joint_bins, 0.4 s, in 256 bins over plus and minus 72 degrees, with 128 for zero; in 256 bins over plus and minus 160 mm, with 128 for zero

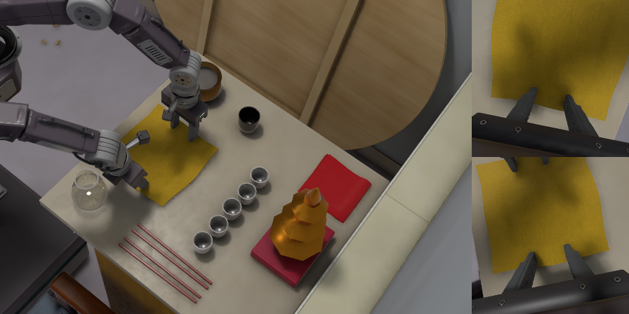R joints -39 76 45 18 48 -60, 461 222 903, 1 30 -95, 100 -2 0, 50. L joints 29 61 77 0 41 -121, 464 407 901, 0 0 -100, -100 4 0, 50. Torso joints 752. Camera 1005 -289 2324, -24 44 -87, 79 60 9

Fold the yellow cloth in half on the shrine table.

128 127 130 128 127 127 70 128 129 125 128 131 128 71 128
